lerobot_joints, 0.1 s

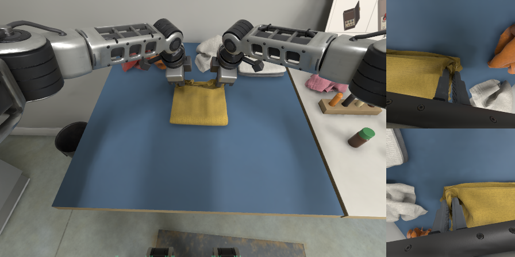R joints 77 17 -94 60 72 -59 -42, 618 -88 103, 34 10 -94, -94 1 -34, 8. L joints 79 8 -98 52 76 -57 -43, 622 40 103, 33 -11 -94, 94 -2 34, 8. Torso joints 441. Base. Head 0 55. Camera 112 0 543, 57 0 -82, 0 -100 0
{"right_j1.pos": 76.8, "right_j2.pos": 16.7, "right_j3.pos": -94.2, "right_j4.pos": 59.6, "right_j5.pos": 71.8, "right_j6.pos": -58.9, "right_j7.pos": -41.7, "right_grip.pos": 7, "left_j1.pos": 78.5, "left_j2.pos": 8.2, "left_j3.pos": -98.2, "left_j4.pos": 51.8, "left_j5.pos": 76.2, "left_j6.pos": -57.2, "left_j7.pos": -42.7, "left_grip.pos": 7, "t1.pos": 440.9, "forward.pos": 0.0, "left.pos": 0.0, "turn_left.pos": 0.0, "pan.pos": 0.0, "tilt.pos": 55.0}

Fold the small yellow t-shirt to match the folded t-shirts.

{"right_j1.pos": 76.9, "right_j2.pos": 16.8, "right_j3.pos": -94.3, "right_j4.pos": 60.0, "right_j5.pos": 71.6, "right_j6.pos": -58.8, "right_j7.pos": -41.4, "right_grip.pos": 7, "left_j1.pos": 78.6, "left_j2.pos": 8.3, "left_j3.pos": -98.3, "left_j4.pos": 52.1, "left_j5.pos": 75.9, "left_j6.pos": -57.1, "left_j7.pos": -42.4, "left_grip.pos": 7, "t1.pos": 440.8, "forward.pos": 0.0, "left.pos": 0.0, "turn_left.pos": 0.0, "pan.pos": 0.0, "tilt.pos": 55.0}
